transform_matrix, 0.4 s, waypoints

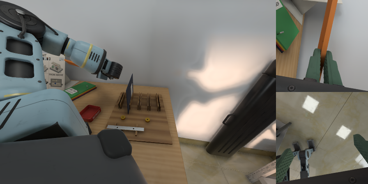R 471 -372 186, 0 0 -100, 0 -100 0, 110. L 304 718 205, -25 95 -19, 48 29 82, 8. Base. Head 56 33. Camera 200 74 408, 47 70 -54, 83 -56 0
right matrix: 1.000 0.000 0.001 0.471 0.000 -1.000 0.000 -0.372 0.001 0.000 -1.000 0.186; gripper: 0.110
left matrix: -0.838 0.484 -0.252 0.304 -0.117 0.293 0.949 0.718 0.533 0.825 -0.189 0.205; gripper: 0.008
base: 0.000 0.000 0.000
head: 0.977 0.571

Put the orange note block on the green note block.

left matrix: -0.832 0.180 -0.525 0.270 -0.485 0.224 0.845 0.782 0.270 0.958 -0.099 0.152; gripper: 0.000
